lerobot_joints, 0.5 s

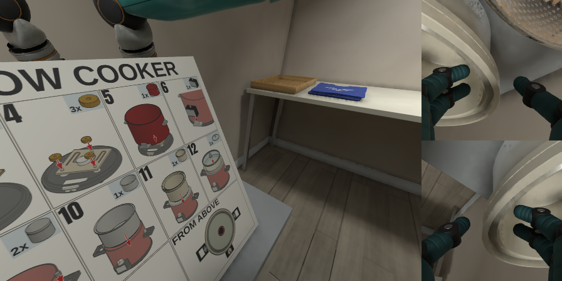R joints 94 24 -80 67 64 -78 -8, 617 -20 121, 40 -12 -91, 27 96 -1, 48, tips 0 -33 146, 12 32 147, -12 32 147. L joints 94 46 -90 70 -95 52 123, 667 156 121, 41 -12 -91, 27 96 0, 48, tips 0 33 145, 12 -32 147, -12 -32 146. Torso joints 474. Base. Head -17 29. Camera 195 -26 273, 84 -25 -48, -29 -96 0
{"right_j1.pos": 94.1, "right_j2.pos": 24.2, "right_j3.pos": -79.8, "right_j4.pos": 67.3, "right_j5.pos": 63.8, "right_j6.pos": -77.7, "right_j7.pos": -7.6, "right_grip.pos": 38, "right_thumb_x.pos": 0.0, "right_thumb_y.pos": -33.2, "right_thumb_z.pos": 145.6, "right_index_x.pos": 11.5, "right_index_y.pos": 32.1, "right_index_z.pos": 146.9, "right_middle_x.pos": -11.5, "right_middle_y.pos": 32.1, "right_middle_z.pos": 146.6, "left_j1.pos": 93.9, "left_j2.pos": 46.0, "left_j3.pos": -89.7, "left_j4.pos": 69.8, "left_j5.pos": -95.0, "left_j6.pos": 52.2, "left_j7.pos": 122.6, "left_grip.pos": 38, "left_thumb_x.pos": 0.0, "left_thumb_y.pos": 33.3, "left_thumb_z.pos": 145.3, "left_index_x.pos": 11.5, "left_index_y.pos": -32.1, "left_index_z.pos": 146.8, "left_middle_x.pos": -11.5, "left_middle_y.pos": -31.8, "left_middle_z.pos": 146.2, "t1.pos": 474.4, "forward.pos": 0.0, "left.pos": 0.0, "turn_left.pos": 0.0, "pan.pos": -16.9, "tilt.pos": 28.9}

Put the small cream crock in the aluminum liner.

{"right_j1.pos": 94.1, "right_j2.pos": 24.2, "right_j3.pos": -79.8, "right_j4.pos": 67.4, "right_j5.pos": 63.8, "right_j6.pos": -77.7, "right_j7.pos": -7.6, "right_grip.pos": 23, "right_thumb_x.pos": 0.0, "right_thumb_y.pos": -23.5, "right_thumb_z.pos": 145.7, "right_index_x.pos": 11.5, "right_index_y.pos": 20.7, "right_index_z.pos": 146.9, "right_middle_x.pos": -11.5, "right_middle_y.pos": 22.4, "right_middle_z.pos": 146.6, "left_j1.pos": 94.0, "left_j2.pos": 46.1, "left_j3.pos": -89.7, "left_j4.pos": 69.9, "left_j5.pos": -95.0, "left_j6.pos": 52.2, "left_j7.pos": 122.6, "left_grip.pos": 24, "left_thumb_x.pos": 0.0, "left_thumb_y.pos": 23.9, "left_thumb_z.pos": 145.3, "left_index_x.pos": 11.5, "left_index_y.pos": -22.5, "left_index_z.pos": 146.8, "left_middle_x.pos": -11.5, "left_middle_y.pos": -24.1, "left_middle_z.pos": 146.1, "t1.pos": 474.4, "forward.pos": 0.0, "left.pos": 0.1, "turn_left.pos": 0.0, "pan.pos": -16.8, "tilt.pos": 28.9}
